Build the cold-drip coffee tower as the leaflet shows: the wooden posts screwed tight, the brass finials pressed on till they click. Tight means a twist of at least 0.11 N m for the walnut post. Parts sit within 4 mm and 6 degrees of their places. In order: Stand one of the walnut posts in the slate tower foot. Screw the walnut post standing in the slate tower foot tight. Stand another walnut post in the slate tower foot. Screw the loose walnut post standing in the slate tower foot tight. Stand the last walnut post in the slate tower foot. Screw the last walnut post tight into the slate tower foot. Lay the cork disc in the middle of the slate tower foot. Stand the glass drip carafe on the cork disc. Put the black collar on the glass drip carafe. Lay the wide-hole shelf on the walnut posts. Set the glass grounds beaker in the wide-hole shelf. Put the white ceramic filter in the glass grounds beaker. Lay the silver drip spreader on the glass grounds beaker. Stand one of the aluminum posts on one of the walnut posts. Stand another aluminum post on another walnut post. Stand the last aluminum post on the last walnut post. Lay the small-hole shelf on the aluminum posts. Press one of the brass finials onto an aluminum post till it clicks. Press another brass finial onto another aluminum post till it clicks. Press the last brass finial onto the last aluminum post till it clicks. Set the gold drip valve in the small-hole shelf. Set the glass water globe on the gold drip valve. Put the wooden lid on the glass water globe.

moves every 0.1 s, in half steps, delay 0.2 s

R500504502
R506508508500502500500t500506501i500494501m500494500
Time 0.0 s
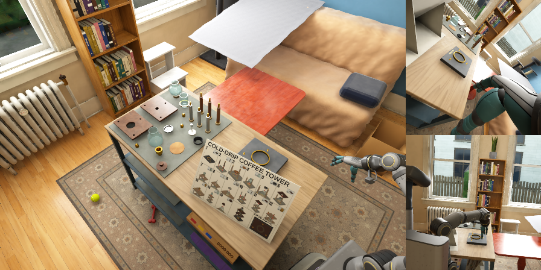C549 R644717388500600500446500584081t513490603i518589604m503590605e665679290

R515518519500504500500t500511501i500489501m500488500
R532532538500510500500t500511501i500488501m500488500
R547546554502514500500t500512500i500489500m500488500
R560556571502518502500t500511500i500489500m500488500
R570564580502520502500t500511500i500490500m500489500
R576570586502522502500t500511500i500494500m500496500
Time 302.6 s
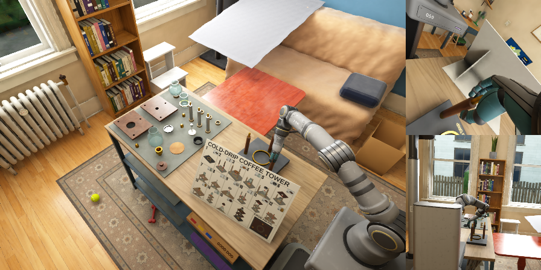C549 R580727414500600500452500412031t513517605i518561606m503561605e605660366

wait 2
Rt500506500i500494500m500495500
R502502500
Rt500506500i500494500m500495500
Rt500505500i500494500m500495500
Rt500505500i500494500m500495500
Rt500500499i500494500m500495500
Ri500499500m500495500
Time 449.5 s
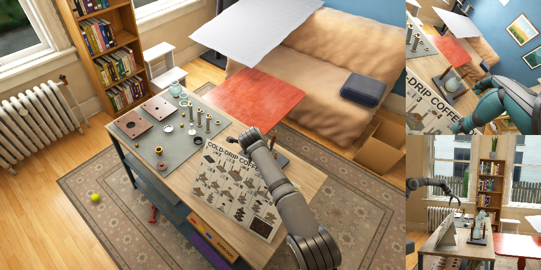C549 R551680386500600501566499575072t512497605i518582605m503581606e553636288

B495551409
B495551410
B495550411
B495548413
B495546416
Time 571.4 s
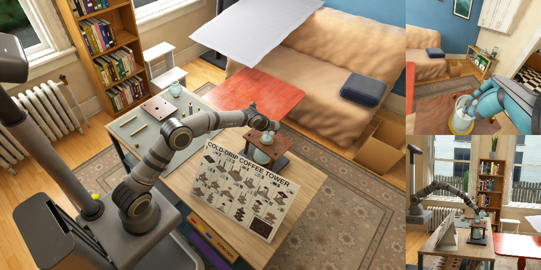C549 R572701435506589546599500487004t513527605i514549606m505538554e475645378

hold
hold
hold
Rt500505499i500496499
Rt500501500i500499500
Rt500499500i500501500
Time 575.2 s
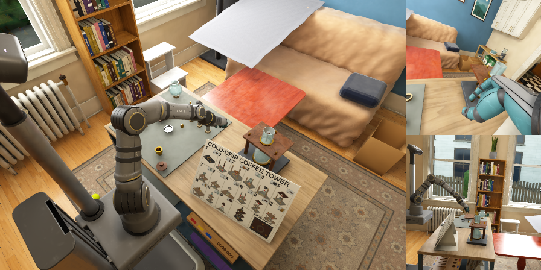C549 R511713451500593537600500500010t513524604i513556605m505536562e436634383

R385562558
R387564558496496500500
R387564558
R389564558496496500500
R387564560496496500500
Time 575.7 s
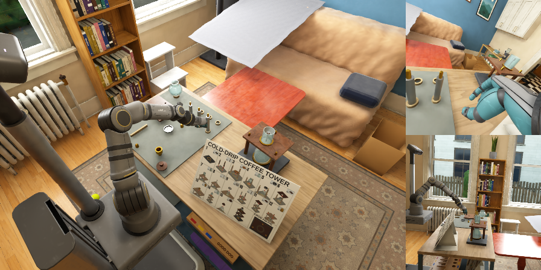C549 R488725463499594534600500502010t513524604i513556605m505536562e422643390

R389566560496494500500
R389566560e461558522
R389568560498494502500
R391566562498496500500
R393564559496494500500
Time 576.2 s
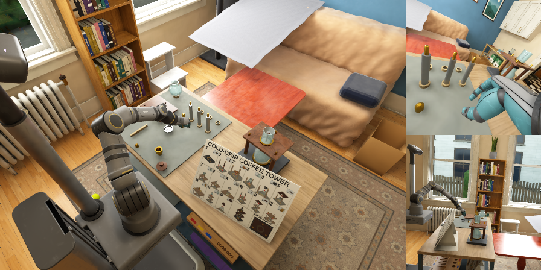C549 R466738475499595532600500505010t513524604i513556605m505536562e412655395

R401560555
R418550544498496502500
R440538533
R461526522500498502500
hold
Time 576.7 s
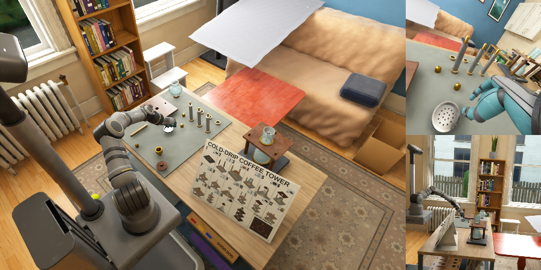C549 R447749485498595530600500508010t513524604i513556605m505536562e409668399

hold
hold
hold
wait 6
R504500500
hold
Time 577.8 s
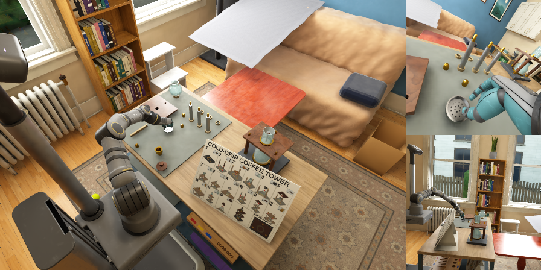C549 R444750487497595530600500508010t513524604i513556605m505536562e409670399

hold
R502502500
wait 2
Rt500499500i500501500
Rt499494501i500508501m500500507
Rt499482502i500517502m499505523
Rt500472500i502527500m498527539
Rt500472498i503523499m498546535
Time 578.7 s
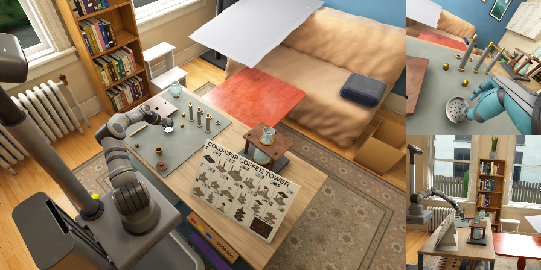C549 R445750487497595530600500508015t513521605i513560606m505536566e409670399

Ri502517497m499543520
Ri503508498m499527505
Rm500515500
hold
hold
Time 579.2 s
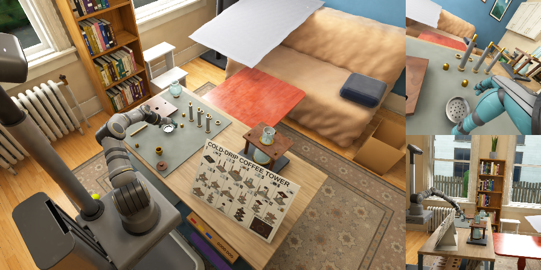C549 R445750487497595530600500508081t512491604i516588604m503583606e409670399

R500514504t500507501i500496501m500496499
R500528508i500495501
R499540512i500495501
R499544514t500503501
R499540512t500512501i500492501m500496500
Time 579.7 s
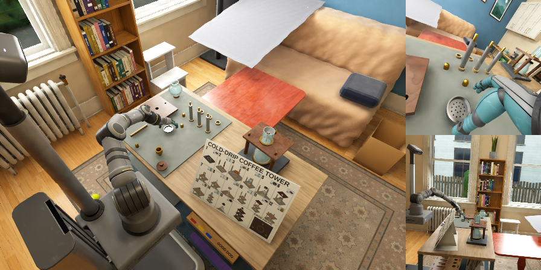C549 R444752487497596530600500508076t512496604i517585605m503585605e410673400

R499532510t500502500i500499500m500498500
Rt500508501i500495501m500496501
R502510502t500494499i500502499m500500501
hold
Rm500501500
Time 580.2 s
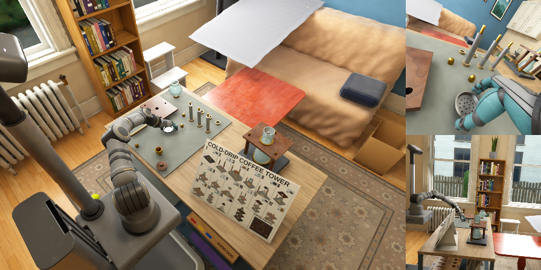C549 R444759490497596529600500508064t512504606i517579606m503581605e411679402

R502502500
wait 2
Rt500502500i500496500m500498500
Rt500505500i500494500m500496500
Ri500494500m500496500
Rt500504500i500494500m500495500
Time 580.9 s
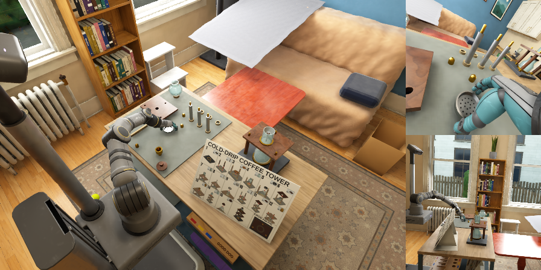C549 R444759490497595530600500508067t512500605i517578605m503580605e411679402

Rt500504500i500494500m500495500
Rt500504500i500494500m500495500
Rt500504500i500494500m500495500
Rt500504500i500495500m500495500
Rt500499500i501500500m500495500
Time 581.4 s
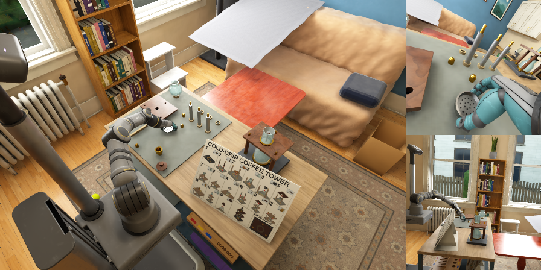C549 R444759490497595530600500508054t512505605i517570605m503573605e411679402

Rm500495500
Rm500495500
Rt500502500i500499500m500500499
Rt501507500i499496500m500500499
Rt501509500i499495500m500499499
Rt500508500
Ri500495500m500497500
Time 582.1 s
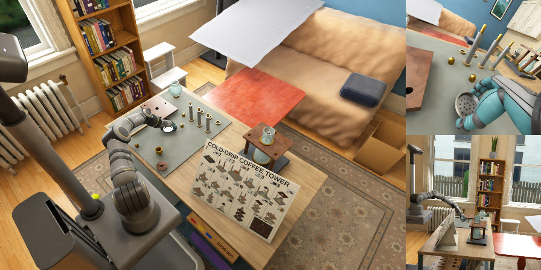C549 R444759490497595530600500508051t513505605i518569605m503569605e411679402

R502498500
R504482498
R510460497
R531438488
R555424477
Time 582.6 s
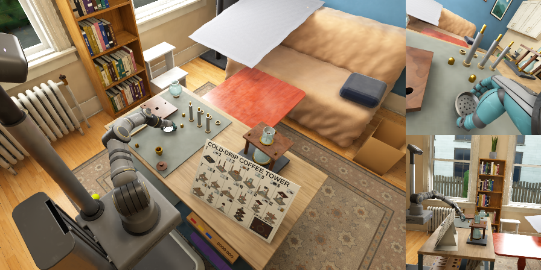C549 R444758490497595530600500508050t512506605i518568605m503568605e411677402

R582418464
R598418457
R607420453
R613420452
R613420450
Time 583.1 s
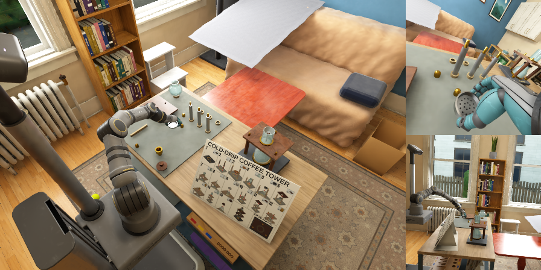C549 R457742484497595530600500508050t512506605i518568605m503568605e414661399

R615422450
R615424450
R617426450
R617428450
R619430448
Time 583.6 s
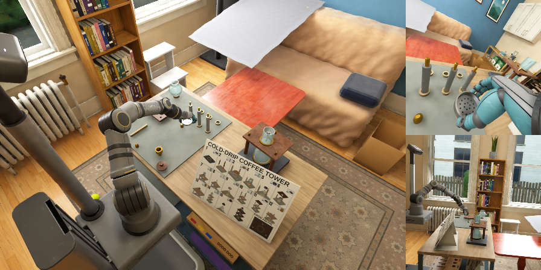C549 R479727475497595530600500509050t512506605i518568605m503568605e423646394

R619432448
R621434446
R621436446
R623438444
R625442444
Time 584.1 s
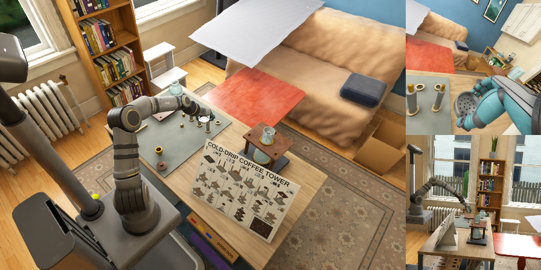C549 R502713465497595530600500508050t512506605i518568605m503568605e436637388

R625444444
R627446444
R625448444
R627448444
R625448444
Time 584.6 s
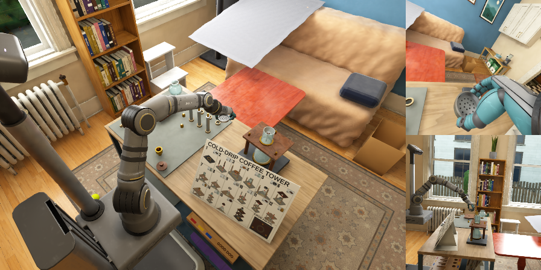C549 R527701454497596529600500508050t512506605i518568605m503568605e451635382

R627448444
R625452444
R627468442
R627486442
R617514448
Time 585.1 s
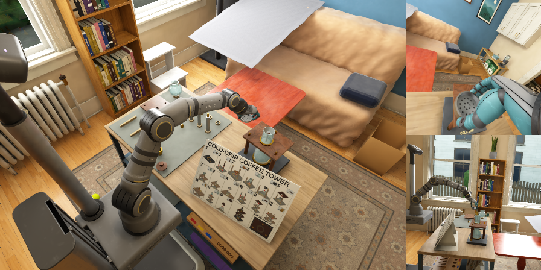C549 R551690444497596529600501508050t512506605i518568605m503568605e466638379

R600538455
R568552469
R539550482
R514536493
hold
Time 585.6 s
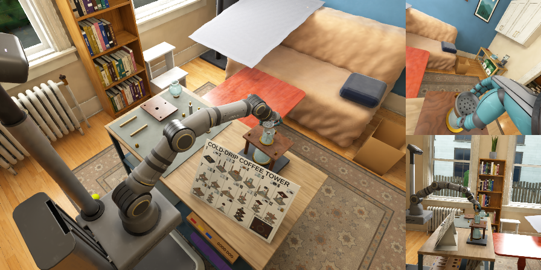C549 R572694435497596529600501508050t512506605i518568605m503568605e479649377

hold
hold
hold
hold
hold
hold
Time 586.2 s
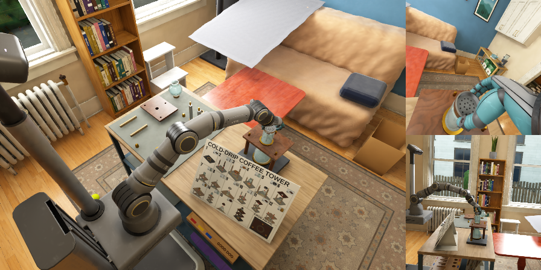C549 R573698434497595530600500508050t512506605i518568605m503568605e480649377

hold
hold
hold
R498502498t499507500
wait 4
R500504500
R502508502
R502512504
R502514504
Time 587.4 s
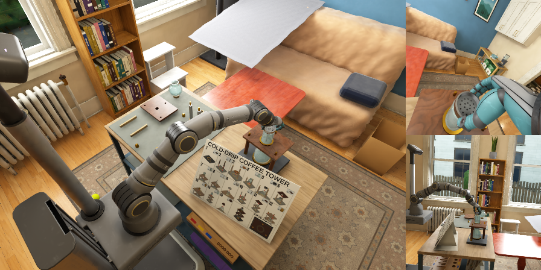C549 R572698434497595530600500508050t511506604i518568605m503568605e480649377

R502514502
R500516500
R500516498t501507500
R500516498
R500514500
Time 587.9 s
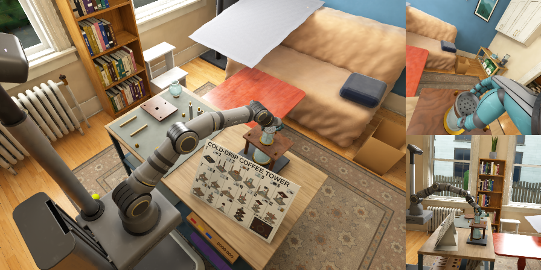C549 R573700435497595530600500508050t511506604i518568605m503568605e480650378

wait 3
Rt501504500i500498500m500499500
Rt499500500i500499500m500499500
Rt500499500i500501500m500501500
Rt500498500i500502500m500502500
Rt500498500i500503500m500503500
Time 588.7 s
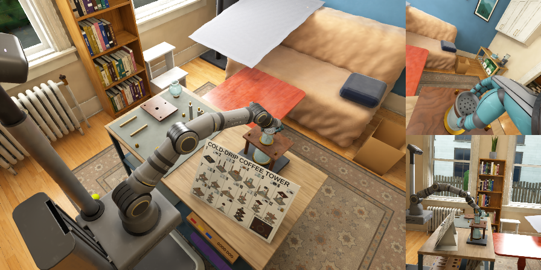C549 R573702435497595530600500508051t512505604i518569605m503569605e480650378

R500502498t500497500i500503500m500503500
Rt500492500i500510500m500510500
Rt501493500i500510500m500510500
Rt501496500
hold
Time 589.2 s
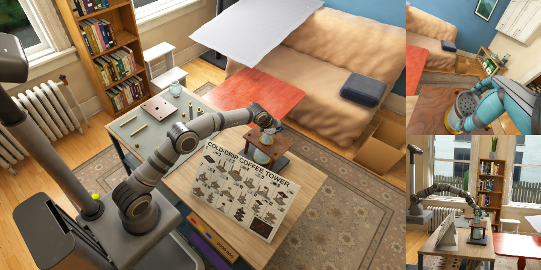C549 R573702435497595530600500508068t512498605i518579606m503578605e480650378

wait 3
R500500500
R500490496
R501474490
R493452486502502500500
R479432487506506500500
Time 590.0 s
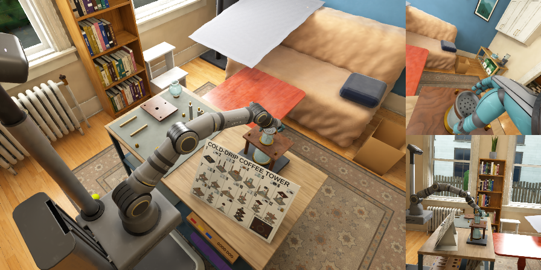C549 R573700435497595530600500508072t512497605i518581606m503581605e480650377

R450432497514512499500
R415448516524520499500
R388482536530526500500
R379518552530526500500
R381548560528526497500
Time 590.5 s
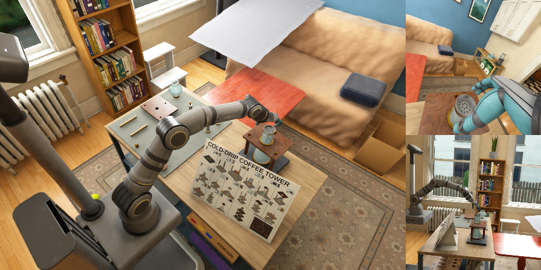C549 R562689436501592540600499499072t512497605i518581606m503581605e468638375

R385564564526524497500
R384572566526522497500
R384572566526522495500
R386572566524522495500
R388572568524522495500
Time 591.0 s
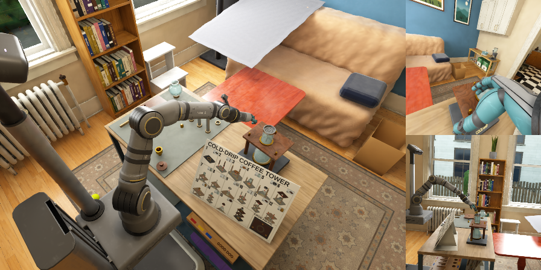C549 R539700449511583555598499482072t512497605i518581606m503581605e449635383

R388570570524520495500
R390572572522520493500
R390572572522520493500
R392574575520520493500
R398572571520518493500
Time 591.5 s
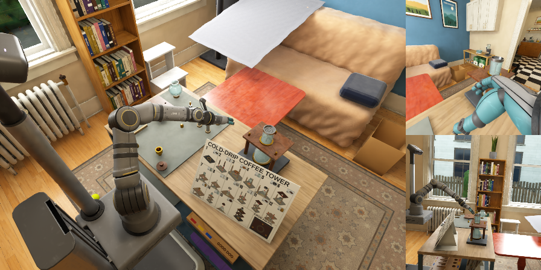C549 R517714463522572565595499468072t512497605i518581606m503581605e424650396

R406568567518516493500
R425558554514512495500
R444544541510508497500
R467530524506506498500
R483518513
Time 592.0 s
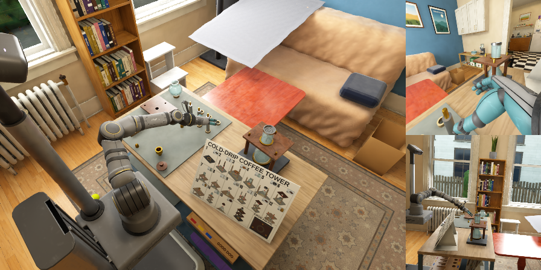C549 R500725475532563570591500458072t512497605i518581606m503581605e407674400

hold
hold
R502502498
hold
hold
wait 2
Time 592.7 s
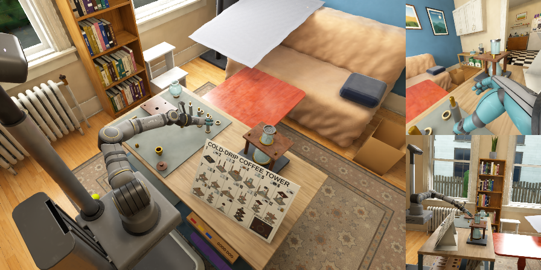C549 R498727477533562571590500457072t512497605i518581606m503581605e406678399

hold
R504502500
hold
hold
hold
R502502498
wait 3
Rt500498500i498503500m500488498
Rt500496499i496505499m501467485
Rt500494499i495506499m501461470
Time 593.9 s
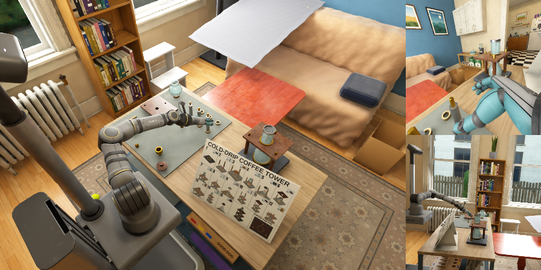C549 R498727477533562571590500457072t512496605i518582606m503579605e406678400

Rt501494499i497505499m502470461
Ri498503499m501486472
hold
Rm500499495
hold
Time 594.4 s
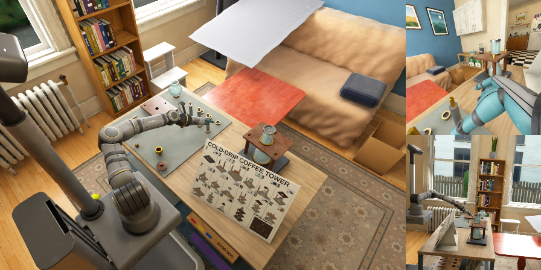C549 R498727477533562571590500457061t513489603i513588604m505537564e406678400

Rt500505501i500495501m500500499
Rt500511501i500489501
Rt500512501i500488501
Rt499513500i500491499
Rt499512500i500491499
Rt500505500i500499500
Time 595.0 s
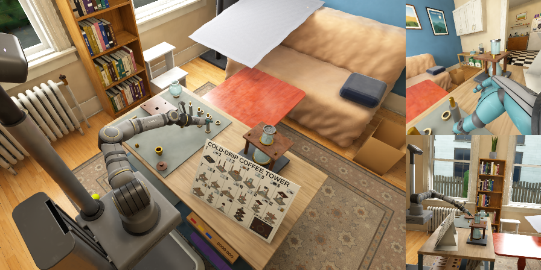C549 R498727477533562571590500457044t513500605i513576606m505537562e406678400

Rt501511500i501489500m500500499
Rt500501500i500497500m500499500
Rt500503500i500495500
Rt500506499i500492499
Rt502520496i502480496m500500498
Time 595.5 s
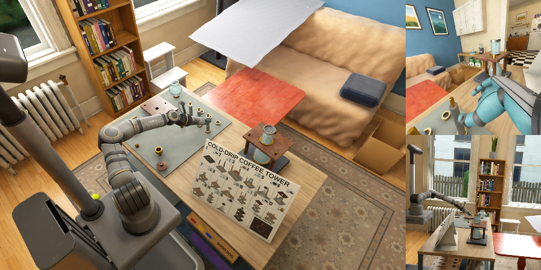C549 R498727477533562571590500457027t513512605i513567605m505536562e406678400

Rt500501500i500498500m500501500
R504506504i499507501
R507514512500498500500
R513522523
R514530531t500498500
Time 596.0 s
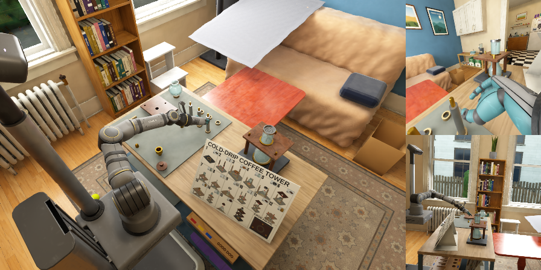C549 R498727477533562571590500457021t513516604i513562605m505537562e407678400

R516532535500498500500
R516532535
R516528531502498500500
R515524525502498500500
R509518516
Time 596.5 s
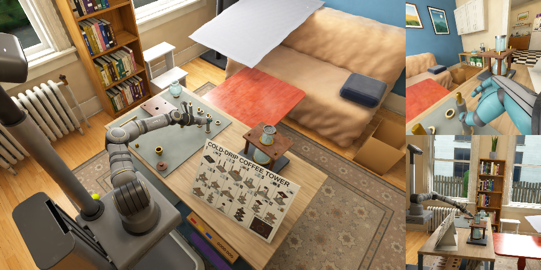C549 R501733484533563571591500458025t513514604i513565605m505537562e413685403

hold
hold
R502504500
hold
hold
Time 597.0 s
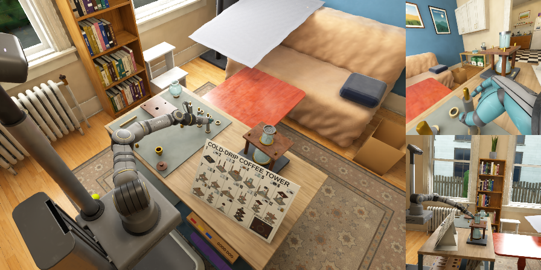C549 R502735486532562572591500459025t513514604i513565605m505537562e415687404

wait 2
Rt500505500i500495500
hold
Rt500505500i500495500
Rt500504500i500495500
Rt500504500i500495500
Rt500504500i500495500
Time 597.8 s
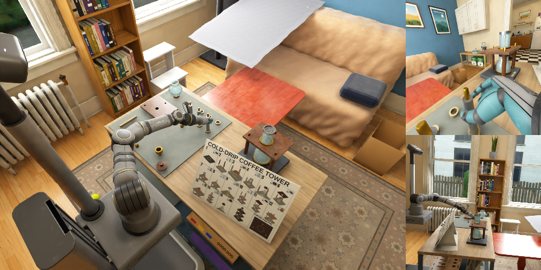C549 R502735486532562572591500459017t513519604i513560605m505537562e415687404

Rt500504500i500495500
Rt500504500i500495500
Rt500504500i500495500
Rt500504500i500498500
Rt500504499i501495498
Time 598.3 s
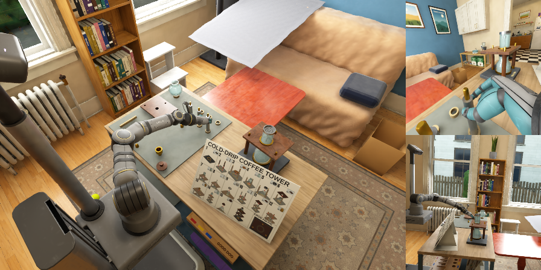C549 R502735486532562572591500459009t513523605i513554606m505537562e415687404

Rt500509497i501490496m500500497
Rt501513496i502486495
hold
Rt501513496m500500497
hold
R502494500m500500497
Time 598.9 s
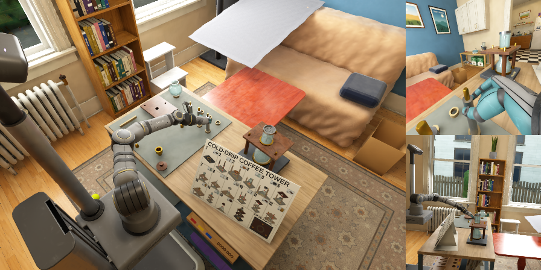C549 R502735487532562572591500459007t513524604i513552605m505537559e415687404

R502482500
R504466498
R506450496m500500498
R521434489
R543424478500498500500
R568418467m500500498
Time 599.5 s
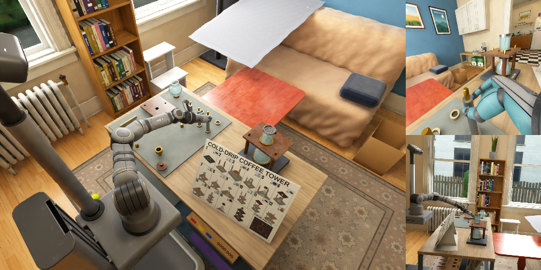C549 R502730486532562572591500459007t513525604i513552605m505537556e415682404

R586416456
R597416453500498500500
R601416449
R603418449500498500500
R603418449
